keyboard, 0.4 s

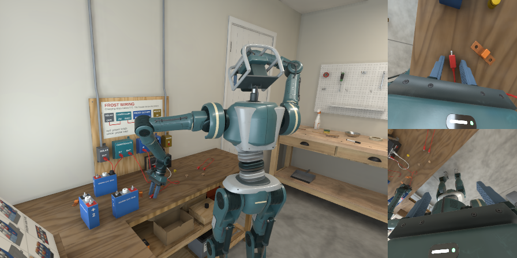R 324 16 1363, 0 100 0, 97 0 26, 110. L -217 637 1062, -26 93 -25, -68 0 73, 37. Base. Camera 654, 1 22 97, 100 -3 0

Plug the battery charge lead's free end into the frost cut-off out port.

L> x37
